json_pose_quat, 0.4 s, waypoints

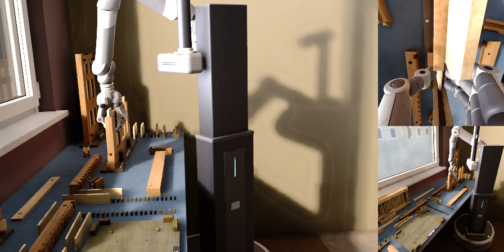R 303 336 174, 1 -10 -100, -55 -83 8, 16, tips 0 -21 176, 30 19 179, 0 19 178, -30 19 178. Base. Camera -1325 981 529, 82 -53 -21, -55 -83 -4
{"arm": {"position": [0.303, 0.336, 0.174], "rotation": [0.045, 0.957, -0.285, 0.018], "gripper": 0.016, "thumb": [0.000, -0.021, 0.176], "index": [0.030, 0.019, 0.179], "middle": [0.000, 0.019, 0.178], "ring": [-0.030, 0.019, 0.178]}, "base": [0.000, 0.000, 0.000]}

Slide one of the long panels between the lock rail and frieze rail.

{"arm": {"position": [0.302, 0.335, 0.319], "rotation": [0.046, 0.957, -0.285, 0.017], "gripper": 0.017, "middle": [0.000, 0.018, 0.178]}}
